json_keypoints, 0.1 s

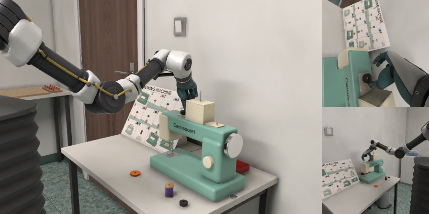R 644 -369 255, 11 -22 -97, 89 45 0, 55, tips 11 9 124, 24 80 125, 6 79 125, -10 41 66, -21 39 59. Base. Camera -428 -879 559, 84 49 -24, 51 -86 1
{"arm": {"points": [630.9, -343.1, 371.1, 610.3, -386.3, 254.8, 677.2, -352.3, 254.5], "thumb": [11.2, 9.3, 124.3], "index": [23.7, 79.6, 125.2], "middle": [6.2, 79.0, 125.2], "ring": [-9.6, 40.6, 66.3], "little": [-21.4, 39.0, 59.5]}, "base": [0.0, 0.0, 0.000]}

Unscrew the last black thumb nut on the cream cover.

{"arm": {"points": [638.2, -331.8, 371.7, 623.2, -372.2, 255.2, 680.3, -342.8, 255.4], "thumb": [13.6, 19.7, 124.3], "index": [23.7, 79.4, 125.2], "middle": [6.2, 78.9, 125.2], "ring": [-9.6, 40.6, 66.5], "little": [-21.2, 39.0, 59.5]}, "base": [0.0, 0.1, 0.000]}
